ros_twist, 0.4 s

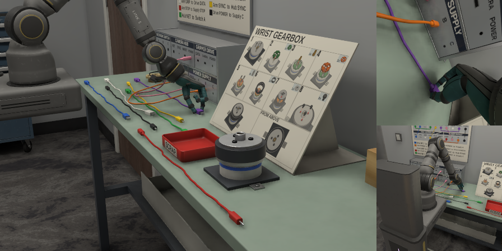R 520 -117 813, 5 -37 -93, 100 5 4, 6, tips 11 25 105, 13 50 105, 6 37 62. Base. Camera -57 -1496 1224, 35 89 -30, 93 -38 -4

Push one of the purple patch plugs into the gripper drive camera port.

twist: {linear: {x: 0.001, y: -0.002, z: 0.025}, angular: {x: 0.00, y: 0.00, z: 0.00}}
gripper: {position: 0.000}
thumb: {thumb_x: 0.004, thumb_y: 0.034, thumb_z: -0.019}
index: {index_x: 0.008, index_y: -0.032, index_z: -0.021}
middle: {middle_x: 0.000, middle_y: 0.000, middle_z: -0.007}
cmd_vel: {linear: {x: 0.000, y: 0.000}, angular: {z: 0.000}}
